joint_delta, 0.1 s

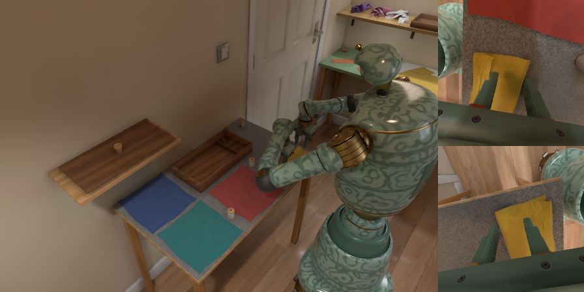R joints 55 27 -65 112 100 -131 28, 409 -102 53, 0 0 -100, -100 -1 0, 40. L joints 56 28 -66 113 102 -130 29, 405 100 56, -1 0 -100, 100 -1 -1, 40. Torso joints 277. Base. Camera -172 1128 1106, 53 -57 -63, -74 -67 -3

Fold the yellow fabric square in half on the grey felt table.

R498500501498497501497500 L498499500499496501499500 B500500500
